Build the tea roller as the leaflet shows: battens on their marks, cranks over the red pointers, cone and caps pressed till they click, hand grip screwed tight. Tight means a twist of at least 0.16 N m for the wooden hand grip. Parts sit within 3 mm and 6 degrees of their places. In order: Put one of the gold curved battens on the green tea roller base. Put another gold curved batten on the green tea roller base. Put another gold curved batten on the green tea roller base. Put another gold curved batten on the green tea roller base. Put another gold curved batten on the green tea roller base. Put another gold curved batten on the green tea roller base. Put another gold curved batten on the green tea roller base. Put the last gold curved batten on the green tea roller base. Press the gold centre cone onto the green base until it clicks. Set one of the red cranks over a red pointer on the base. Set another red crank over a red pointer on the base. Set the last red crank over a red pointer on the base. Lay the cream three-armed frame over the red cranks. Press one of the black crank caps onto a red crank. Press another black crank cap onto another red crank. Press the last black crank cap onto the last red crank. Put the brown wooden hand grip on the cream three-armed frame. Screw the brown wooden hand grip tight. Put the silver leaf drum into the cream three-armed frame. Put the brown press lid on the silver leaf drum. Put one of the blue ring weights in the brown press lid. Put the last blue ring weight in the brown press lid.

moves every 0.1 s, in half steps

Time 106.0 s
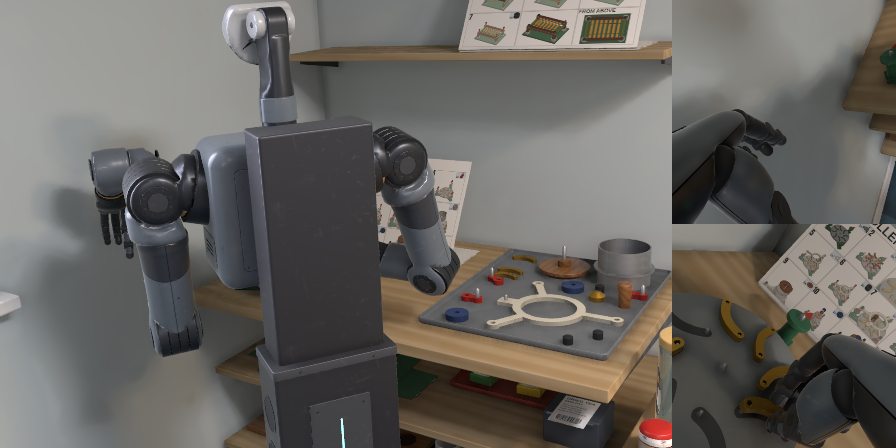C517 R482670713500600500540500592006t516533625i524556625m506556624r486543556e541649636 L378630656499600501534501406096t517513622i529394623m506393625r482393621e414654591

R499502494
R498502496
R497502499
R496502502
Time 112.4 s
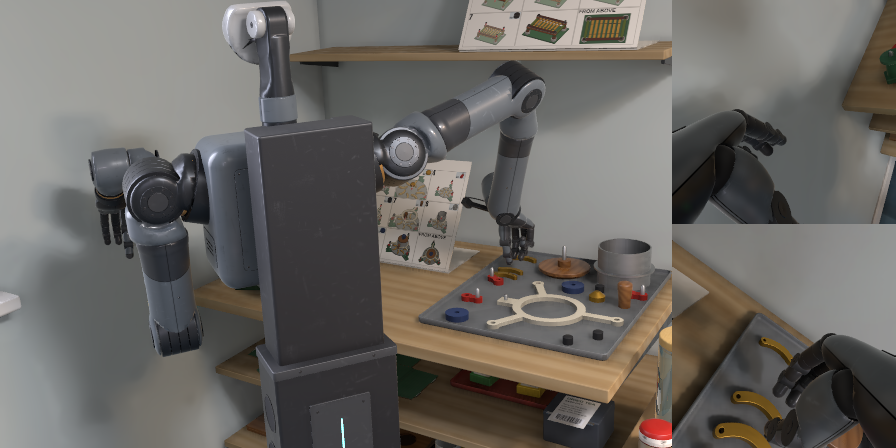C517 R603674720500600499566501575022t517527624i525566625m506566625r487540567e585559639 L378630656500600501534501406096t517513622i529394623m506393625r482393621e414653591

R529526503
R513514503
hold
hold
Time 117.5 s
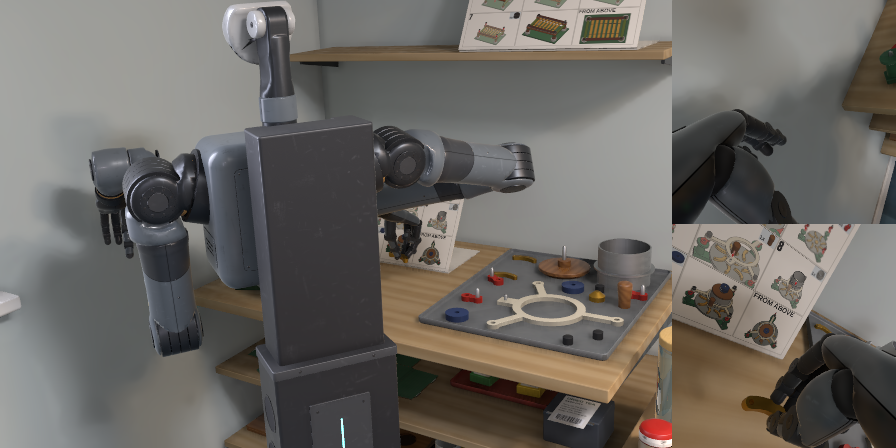C517 R528663713500600500585500553007t517533624i524557625m506556625r487542557e582602648 L378630656499600501534501406096t517513622i529394623m506393625r482393621e414653591

R396494486500510500500e433566557
R398494485500512500500e430528570
R398496485498512501500e430476587
R397500483498512501500e423448596
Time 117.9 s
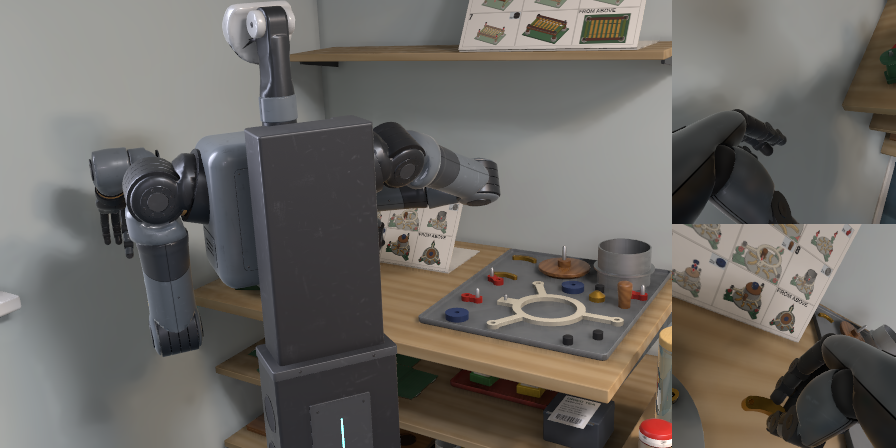C517 R505662710500600500589500546007t517533624i524557625m506556625r487542557e567609664 L378630656499600501534501406096t517513622i529394623m506393625r482393621e414653591

R400500484497512499500e415446588
R401500486498512501500e407458572
R403504487500510500500e405474556
R412510487500508500500e411484541
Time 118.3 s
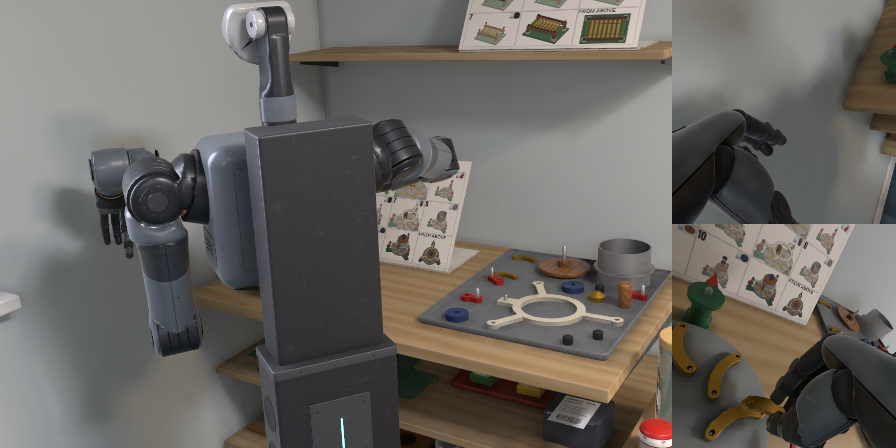C517 R483663707501600500592499538007t517533624i524557625m506556625r487542557e546600680 L378630656499600501534501406096t517513622i529394623m506393625r482393621e414653591

R424514487498508501500e419486530
R446518492e443482520
R469518496499502503500e463484512
R487512497e485490506
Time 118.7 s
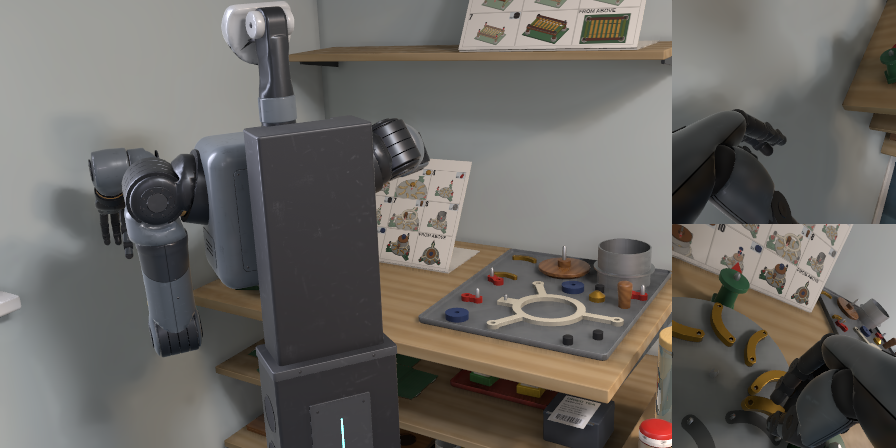C517 R470667705500600500594500535007t517533624i524557624m506556625r487542557e532597685 L378630656499600501534501406096t517513622i529394623m506393625r482393621e414654591

hold
R502500499500500500500
hold
Rt502513496m500493496r500501499
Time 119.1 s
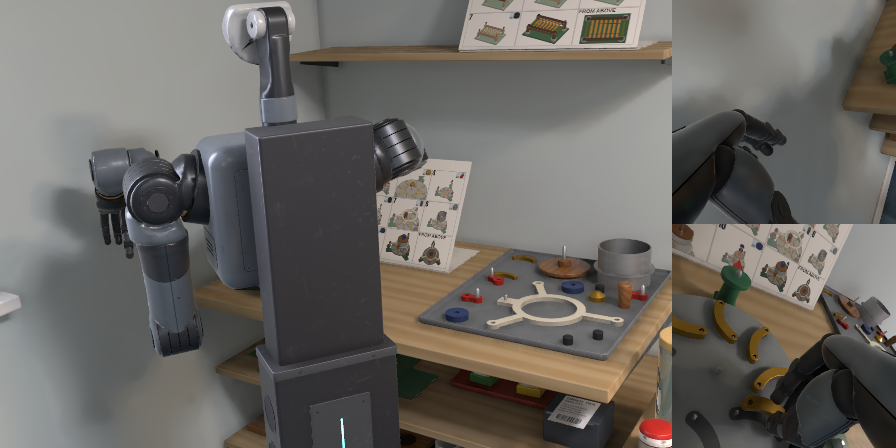C517 R470667705500600500594500535007t517533624i524557624m506556625r487542557e532596685 L378630656499600501534501406096t517513622i529394623m506393625r482393621e414654591

R496500500498502505500
R494500501497504511500
R494500501496506513500
R494500501497506513500
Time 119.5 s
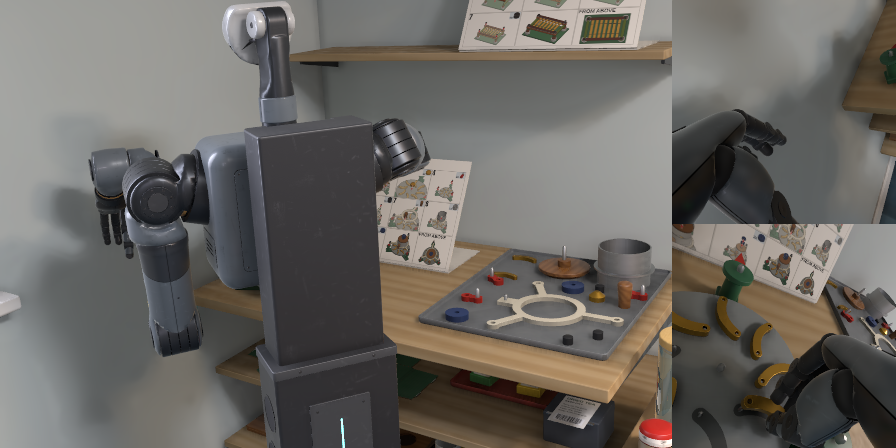C517 R468668705493600498594507532007t518533624i524557624m506555624r486543556e534597685 L378630656500600501534501406096t517513622i529394623m506393625r482393621e414654591

R496504500
R498506501499500503500
R503506501
hold
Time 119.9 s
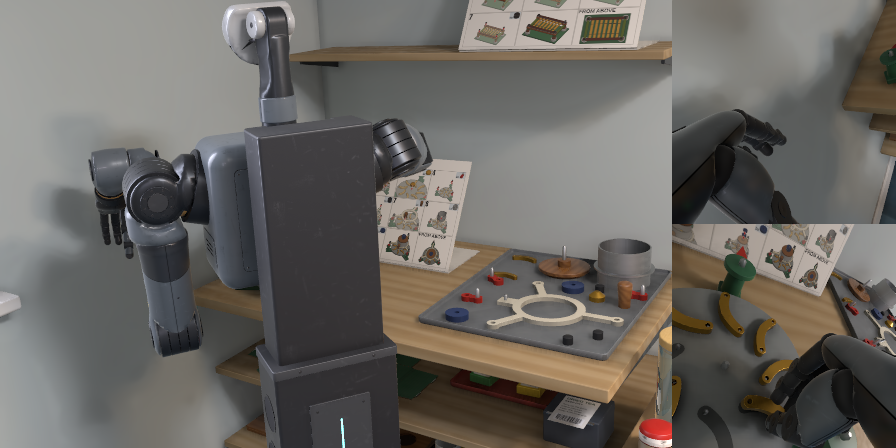C517 R468669705490599497595510531007t518533624i524557624m506555624r486543556e535597684 L378630656500600501534501406096t517513622i529394623m506393625r482393621e414654591

R501502497
R498502496
R496502497
R496502500
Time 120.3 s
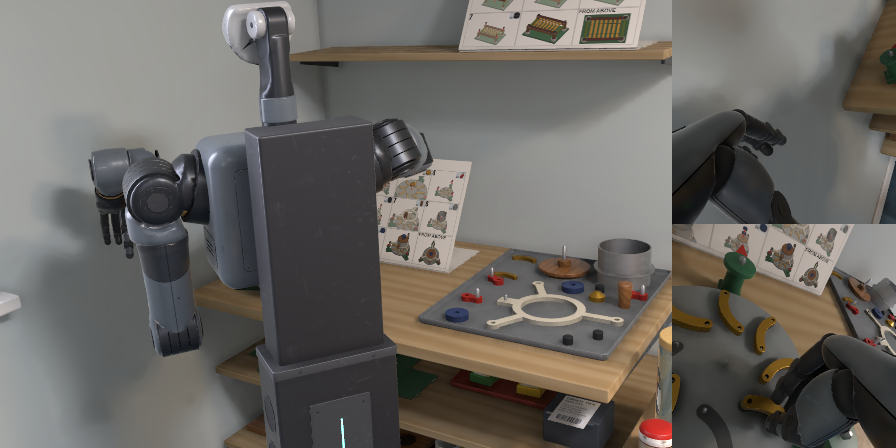C517 R468669704490599497595510531007t518533624i524557624m506555624r486543556e535598684 L378630656499600501534501406096t517513622i529394623m506393625r482393621e414654591

hold
R500500504
R502502504
R501504502
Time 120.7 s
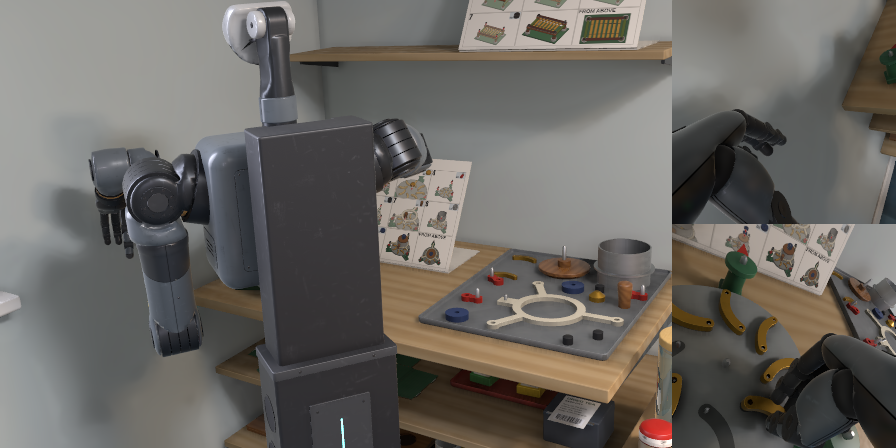C517 R468670705490599497595510531007t517533624i524557624m506555624r486543556e534598684 L378630656499600501534501406096t517513622i529394623m506393625r482393621e414654591

R500508500
R500508500
hold
hold
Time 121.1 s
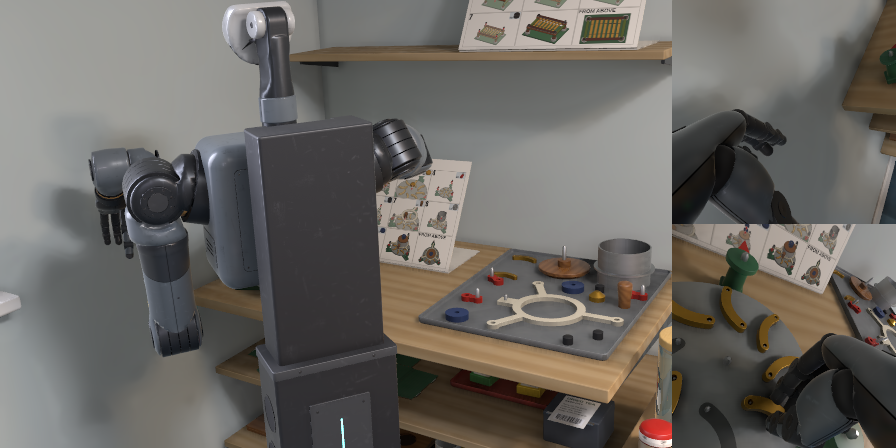C517 R468671705490599497595510531007t517533624i524557624m506555624r486543556e534598684 L378630656499600501534501406096t517513622i529394623m506393625r482393621e414654591

R500500500
hold
Rt501510497i500496499m500495498
Rt500503499i500499500m500498499
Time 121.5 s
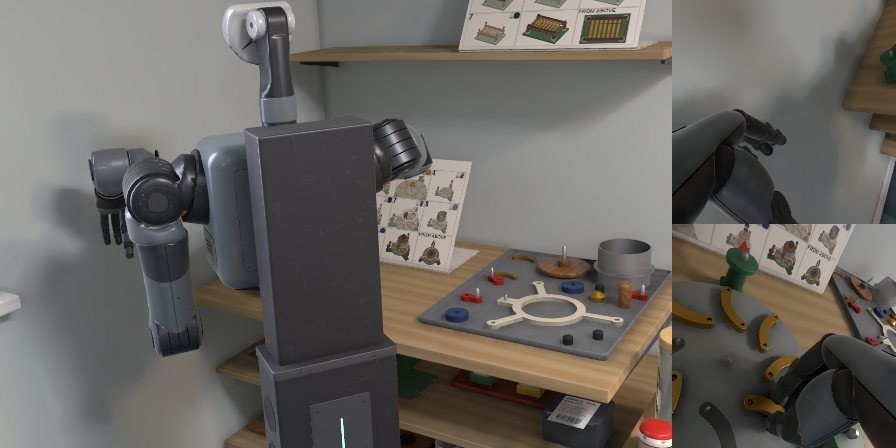C517 R468671705490599497595510531007t517533624i524557625m506555624r486543556e534598684 L378630656499600501534501406096t517513622i529394623m506393625r482393621e414654591

Rt500499500i500501500m500501500
Rt500499500i500501500
Rt500499500i500502500m500502500
Rt500498500i500503500m500503500
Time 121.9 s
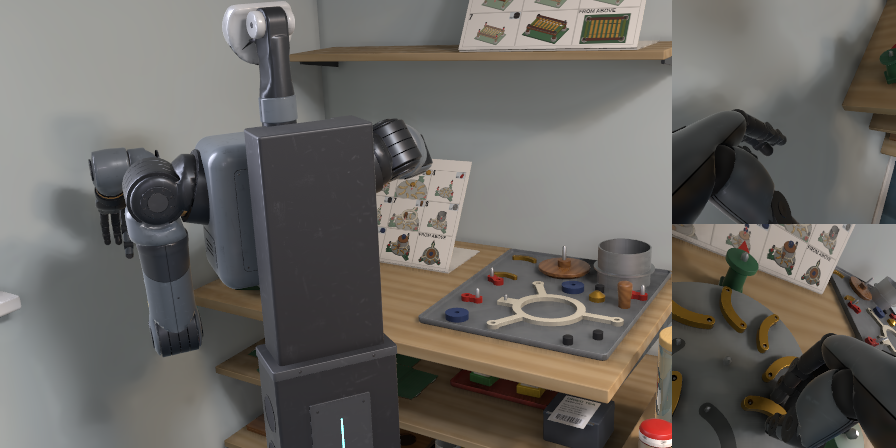C517 R468671705490599497595510531011t517531624i525559625m506557624r486543556e534598684 L378630656499600501534501406096t517513622i529394623m506393625r482393621e414654591

Rt500495500i501507500m500507500r500499502
Ri501509500m500507500r500499505
Rt500498500i501508500r500499505
Ri501506500m500503500r500499505
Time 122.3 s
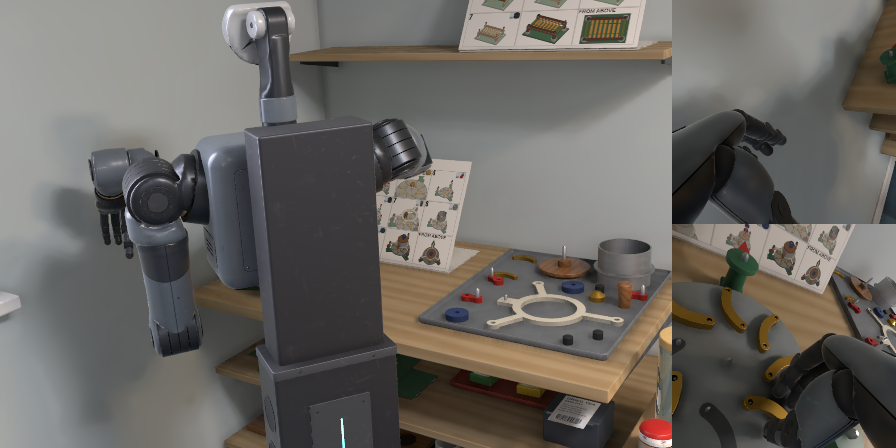C517 R468671705490599497595510531022t517527624i525566624m506564624r487542561e534598684 L378630656499600501534501406096t517513622i529394623m506393625r482393621e414654591

R500500500i500504500r500499505
R500490500501498497500r500499504
R500480500503492496500r500499503
R498484501504478495500i500498501
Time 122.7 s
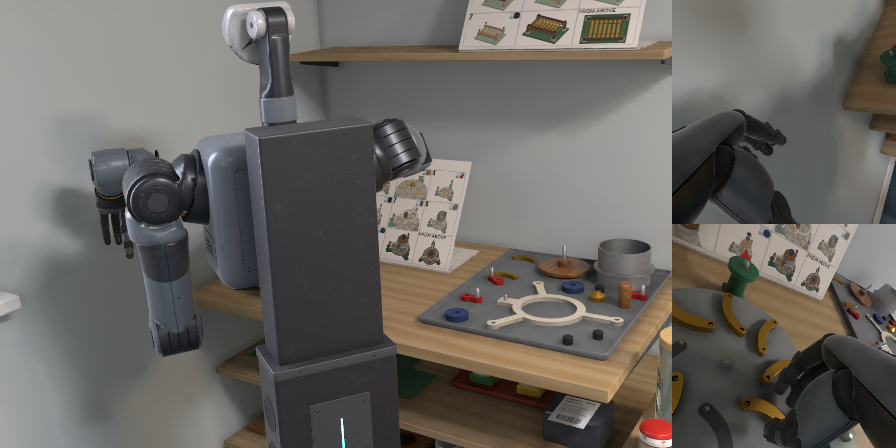C517 R468668705492600498593508536024t517527624i526569624m506566624r487540566e534597685 L378630656500600501534501406096t517513622i529394623m506393625r482393621e414654591

R498492501507464492500i500497500r500500501
R497496499508452489500e500480504
R497496499508446489500i500498500
R497496499507442492500
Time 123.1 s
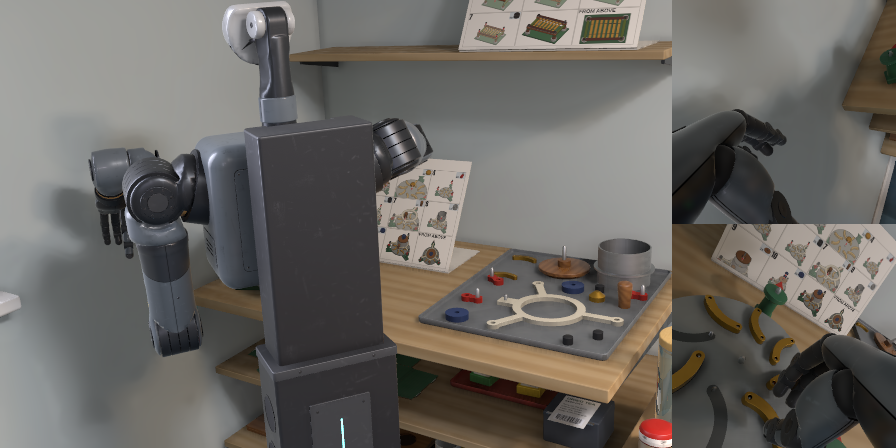C517 R467667705500600503574498567022t517527624i525566625m506566624r487540566e535594685 L378630656500600501534501406096t517513622i529394623m506393625r482393621e414654591

R498496501507440492500
R498498501505442493500e524472499
R498498501503442496500
R498496501500442500500
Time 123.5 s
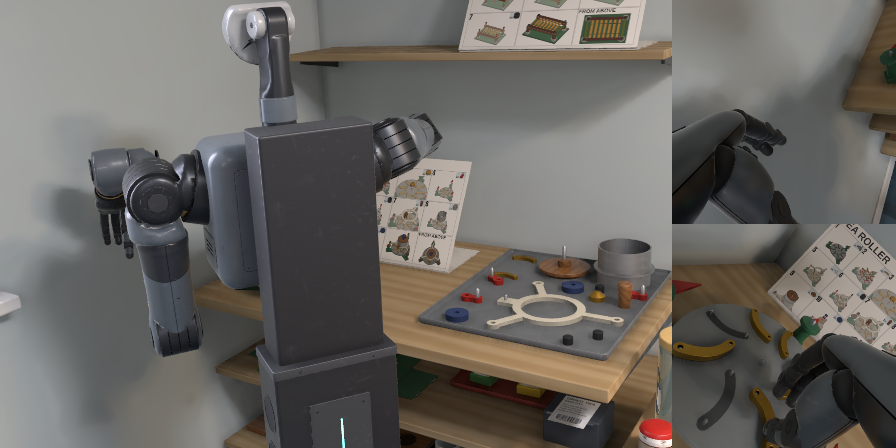C517 R467667706503600507536493593022t517527624i525566625m506566624r487540567e540588685 L378630656500600501534501406096t517513622i529394623m506393625r482393621e414654591

R500496500498442501500e547468487
R500498500499442503500
R500498500499442503500
R500496500499442503500e550472479
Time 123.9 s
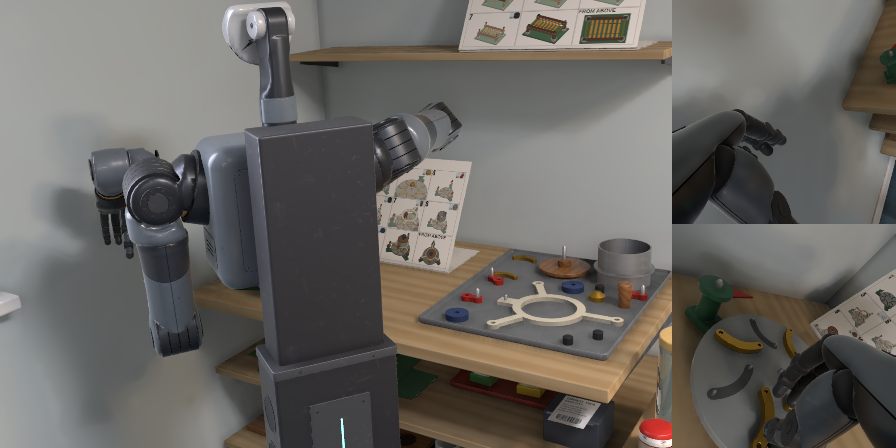C517 R467666706500600507493493599022t517527624i525566625m506566624r487540567e550582681 L378630656500600501534501406096t517513622i529394623m506393625r482393621e414654591

R499496503499440503500
R499496503499440503500
R501498502499442503500
R499498503499442503500e529476478
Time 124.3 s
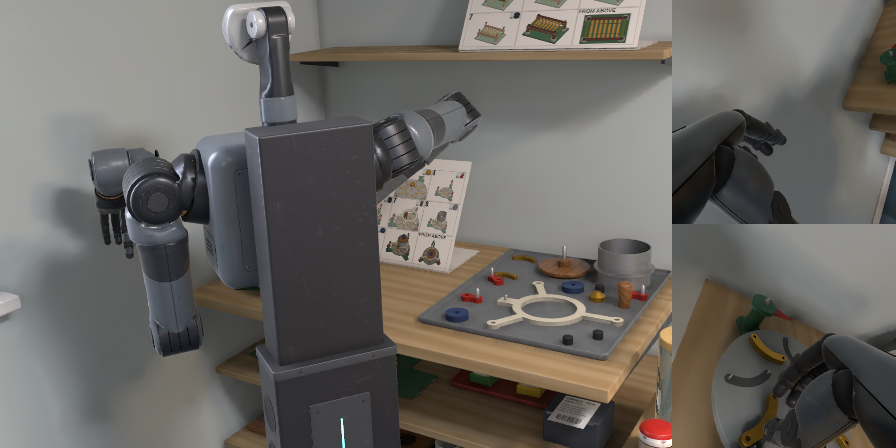C517 R466666706498600507449493586022t517527624i525566625m506566624r487540567e560577676 L378630656500600501534501406096t517513622i529394623m506393625r482393621e414653591

R500498504499442503500
R500496504499442503500
R500496504497442504500
R499496503497442504500
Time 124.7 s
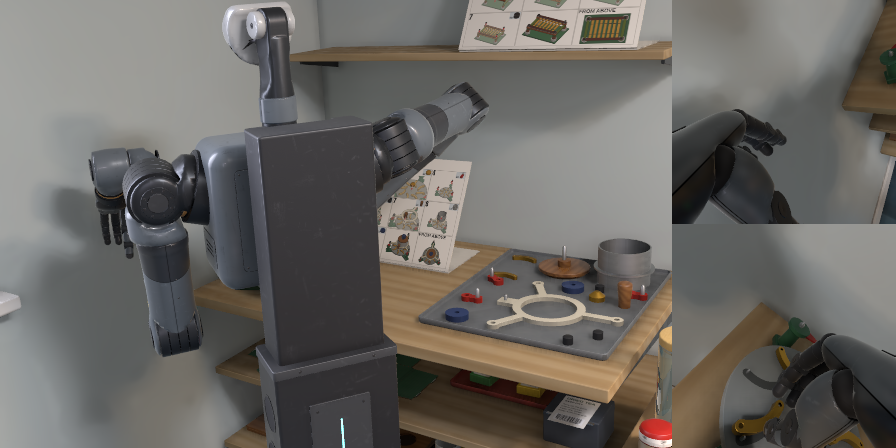C517 R466665706495600504417493555022t517527624i525566625m506566624r487540567e563572673 L378630656499600501534501406096t517513622i529394623m506393625r482393621e414654591

R498498505499442503500
R498498505499442503500
R498498505498444501500
R498496505498444501500e437452526
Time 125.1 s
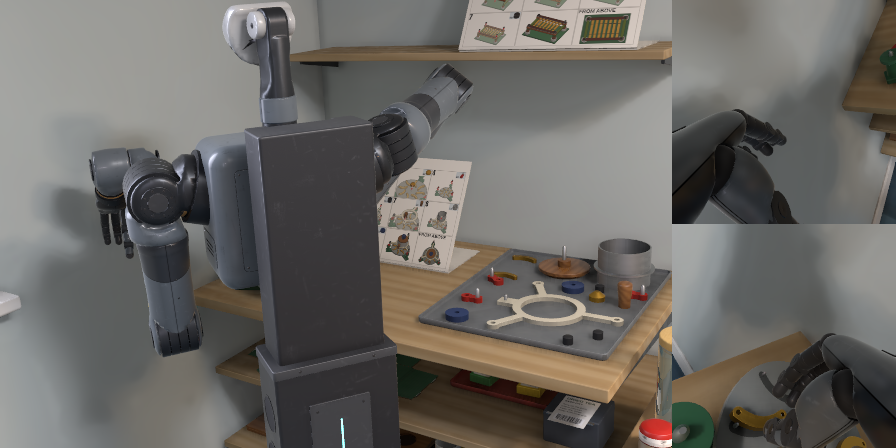C517 R466665707493600501401493514022t517527624i525566625m506566624r487540567e556562676 L378630656499600501534501406096t517513622i529394623m506393625r482393621e414654591

R500496504500444500500
R501500502500448500500e458494519
R499500503498454501500e472512516
R501502502497466499500e484518513
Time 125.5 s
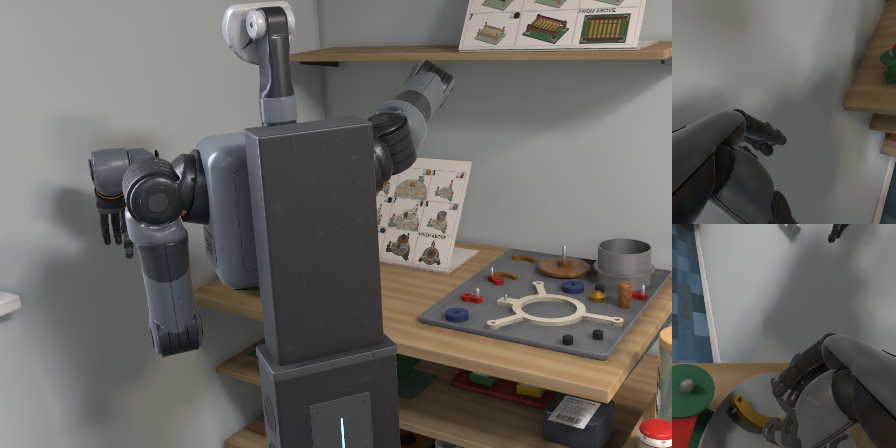C517 R466664708493600499403493476022t517527624i525566625m506566624r487540567e547560680 L378630656499600501534501406096t517513622i529394623m506393625r482393621e414654591

R500502500499478498500
R498500501500488500500
R498500501
hold
hold
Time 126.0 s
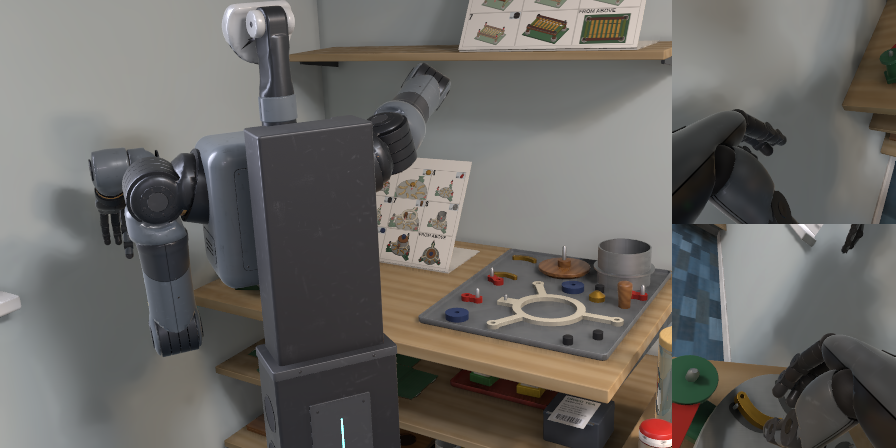C517 R466665708494600498405493469022t517527624i525566625m506566624r487540567e545561681 L378630656500600501534501406096t517513622i529394623m506393625r482393621e414653591

R505510493498504501500e516516496
R509520486498508501500e529530494
R508524489500508500500e525532496
R504526495e515530499
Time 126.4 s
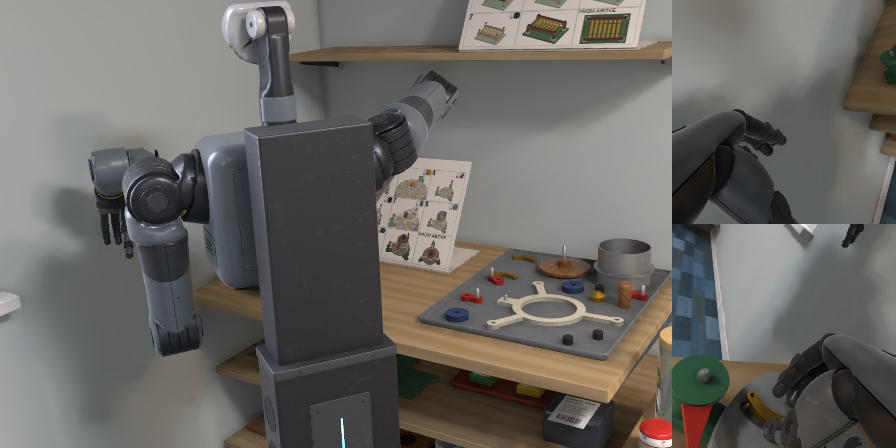C517 R467668706493600498404493473022t517527624i525566625m506566624r487540567e549566681 L378630656499600501534501406096t517513622i529394623m506393625r482393621e414653591

R502524499e505524502
R500518500e501516502
Re498506501
hold
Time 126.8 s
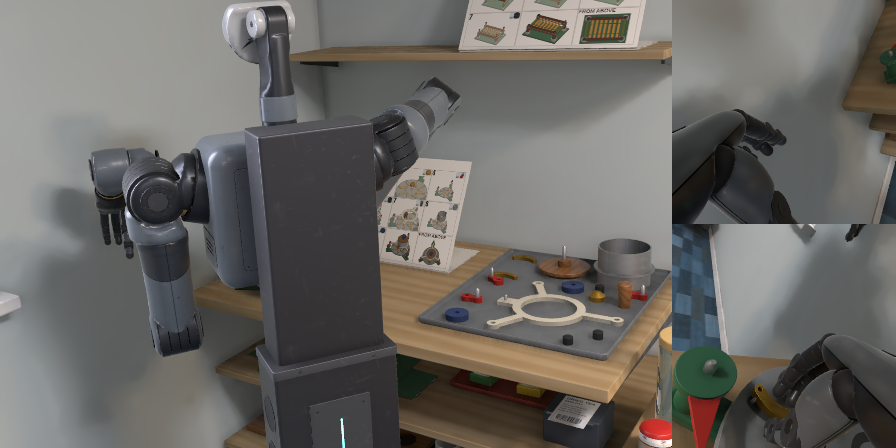C517 R467671706494600498404493473022t517527624i525566625m506566624r487540567e550569681 L378630656499600501534501406096t517513622i529394623m506393625r482393621e414654591

R500508500
hold
Rt499501500
R502506499
R502504499t499504500i500497500m500498501
Rt500506500i499494500m500496501
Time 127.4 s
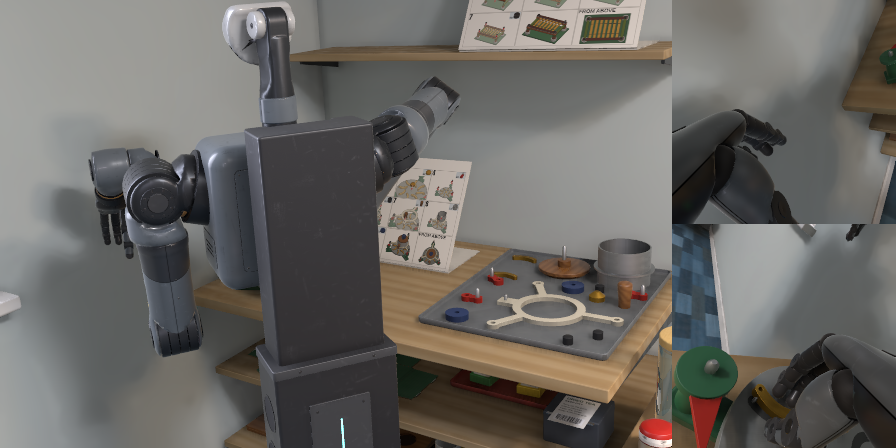C517 R467671706494600498404493473021t517528624i525565625m506565624r487540567e550569681 L378630656499600501534501406096t517513622i529394623m506393625r482393621e414654591

Rm500495500
Rt500507500i499494500m500499500
R500502500t500506499i500499499
Rt500506499
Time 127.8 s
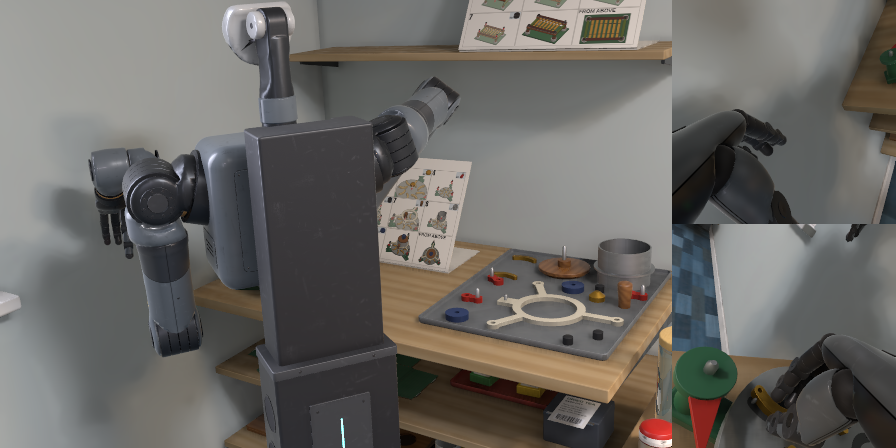C517 R467671706494600498404493473012t517534624i525560625m506563625r487540567e550569681 L378630656500600501534501406096t517513622i529394623m506393625r482393621e414654591

Ri500496499m500496499
Rt501508498i499493499m500493498r500500498
R500502500t501511496i499491498m500491497r500500497
Rm500493497
